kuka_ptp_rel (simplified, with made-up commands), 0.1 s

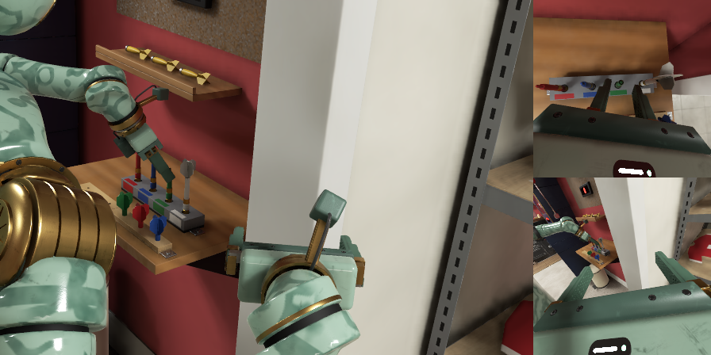R joints -9 38 59 142 -86 81 -54, 367 -302 264, 63 76 -17, 77 -64 0, 110. L joints 87 67 -77 123 -144 79 25, 553 269 98, 54 -12 -83, -22 -97 0, 38. Torso joints 203. Base. Camera -90 -760 616, 61 69 -39, 77 -63 9

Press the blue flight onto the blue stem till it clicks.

L: PTP_REL {A1 -0.12, A2 -0.10, A3 -0.10, A4 3.10, A5 -1.20, A6 1.17, A7 1.07}
